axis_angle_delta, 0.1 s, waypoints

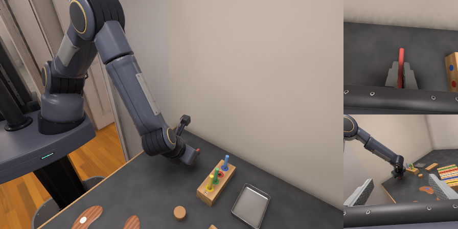R 404 -47 262, 30 95 -7, 90 -31 -30, 110. L 457 468 17, -12 64 -76, 98 18 0, 9. Camera 764 167 483, -67 48 -56, 60 80 -3

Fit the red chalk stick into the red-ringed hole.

right position: -0.1 0.1 0.0; rotation: -0.01 -1.00 -0.02 0.1
left position: 0.0 0.0 -0.1; rotation: 0.43 0.90 -0.06 0.3; gripper: 0.7
